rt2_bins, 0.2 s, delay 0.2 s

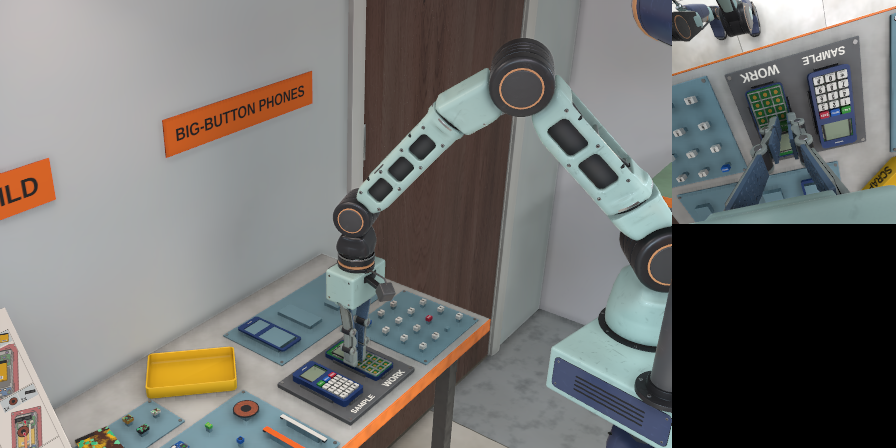R 416 291 37, 0 0 -100, -17 98 0, 12. Base. Camera -467 1121 898, 67 -59 -44, -66 -75 0

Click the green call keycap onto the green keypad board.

0 128 128 128 128 128 128 214 128 128 128
